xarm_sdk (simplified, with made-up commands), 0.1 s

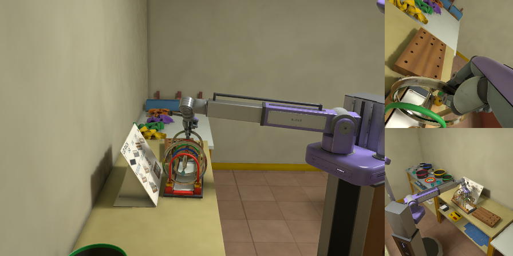R 533 -560 1057, -6 -6 -100, -63 -77 8, 0, tips 15 44 121, 23 57 122, 6 59 121, -8 29 64, -18 31 57. Base. Camera 1457 1038 1659, -49 -82 -29, -86 51 2
arm.set_servo_cartesian([533.4, -559.9, 1056.5, 175.3, 0.6, -39.1])
arm.set_gripper_position(0)
arm.move_thumb(14.9, 44.0, 121.5)
arm.move_index(22.8, 57.0, 121.7)
arm.move_middle(6.2, 58.6, 121.5)
arm.move_ring(-8.2, 28.7, 64.2)
arm.move_little(-17.6, 30.9, 57.0)
base.move(0.0, 0.0, 0.0)

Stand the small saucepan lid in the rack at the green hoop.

arm.set_servo_cartesian([531.3, -562.0, 1028.3, 177.1, 0.7, -39.1])
arm.move_thumb(18.8, 62.8, 112.5)
arm.move_index(21.9, 49.2, 119.9)
arm.move_middle(6.0, 51.5, 118.7)
arm.move_ring(-8.2, 28.9, 63.3)
arm.move_little(-16.9, 30.9, 57.6)
base.move(0.1, 0.0, 0.0)
